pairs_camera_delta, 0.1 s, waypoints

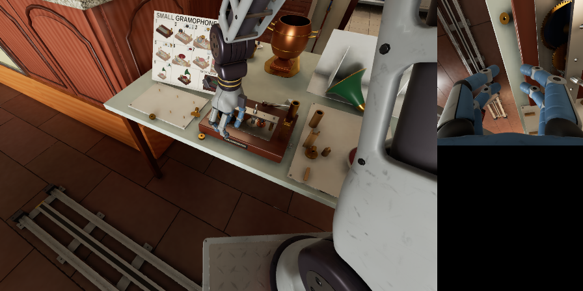R 27 -63 588, 0 61 79, 64 -61 47, 35, tips 18 -26 146, 18 25 146, -18 26 146, -18 -26 146. Base. Head -3 53. Camera 554, 0 -61 -79

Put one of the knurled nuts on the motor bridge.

position x=-36 y=+7 z=+37 rotation rx=+0.4 ry=+14.9 rz=+19.3 grip=+1 thumb thumb_x=+0 thumb_y=+0 thumb_z=+0 index index_x=+0 index_y=+1 index_z=+0 middle middle_x=+0 middle_y=+0 middle_z=+0 ring ring_x=+0 ring_y=+0 ring_z=+0 | base forward=+0 left=+0 turn_left=-0.1
